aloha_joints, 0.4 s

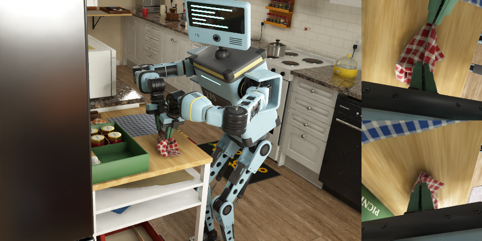R joints 104 26 -81 111 -97 82 -6, 432 -17 76, 1 26 -96, -100 1 0, 2. L joints 110 37 -88 115 90 -77 -14, 436 83 75, 0 -26 -97, -100 2 0, 3. Torso joints 424. Base. Camera 1272 1506 848, -49 -78 -39, -86 51 6
[1.915, 0.651, -1.530, 2.004, 1.562, -1.336, -0.251, 0.03, 1.807, 0.454, -1.409, 1.933, -1.686, 1.435, -0.106, 0.02, 0.424, 0.000, 0.000, 0.000]

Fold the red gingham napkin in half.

[1.887, 0.582, -1.547, 1.970, 1.517, -1.316, -0.214, 0.04, 1.773, 0.525, -1.420, 1.967, -1.707, 1.414, -0.144, 0.05, 0.424, 0.000, 0.000, 0.000]
